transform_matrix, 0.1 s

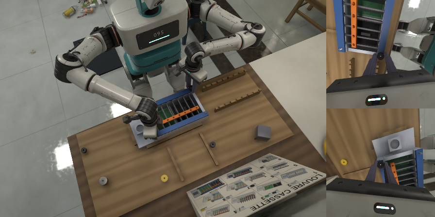R 504 -186 97, 0 0 -100, -91 42 0, 24. L 356 70 97, 0 0 -100, -95 -31 0, 29. Base. Camera 842 -220 1006, -43 12 -89, 39 92 -7
right matrix: -0.417 -0.909 -0.002 0.504 -0.909 0.417 0.002 -0.186 -0.001 0.003 -1.000 0.097; gripper: 0.024
left matrix: 0.313 -0.950 0.000 0.356 -0.950 -0.313 0.003 0.070 -0.003 -0.001 -1.000 0.097; gripper: 0.029
base: 0.000 0.000 0.000

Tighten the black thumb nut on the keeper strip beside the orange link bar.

right matrix: -0.419 -0.908 -0.002 0.504 -0.908 0.419 0.002 -0.186 -0.001 0.003 -1.000 0.097; gripper: 0.039
left matrix: 0.315 -0.949 0.000 0.356 -0.949 -0.315 0.003 0.070 -0.003 0.000 -1.000 0.097; gripper: 0.041
